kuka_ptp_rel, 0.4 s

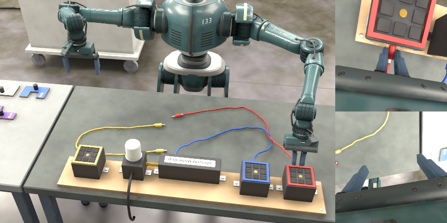R joints 127 75 -104 103 -76 109 -151, 389 -401 255, 0 0 -100, 0 -100 0, 110. L joints 94 56 -109 70 -89 50 15, 622 431 58, 45 -1 -89, -1 -100 1, 14. Torso joints 381. Base. Camera 1657 131 1185, -75 -12 -65, -14 99 -2

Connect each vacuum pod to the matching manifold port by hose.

R: PTP_REL {A1 -0.02, A2 -0.07, A3 -0.01, A4 -0.03, A5 0.01, A6 -0.02, A7 0.03}
L: PTP_REL {A1 -0.27, A2 -0.12, A3 0.31, A4 -0.63, A5 0.77, A6 0.12, A7 -0.71}
L: GRIP(36.3)
SET_base({forward -0.4, left -0.1, turn_left 0.05})
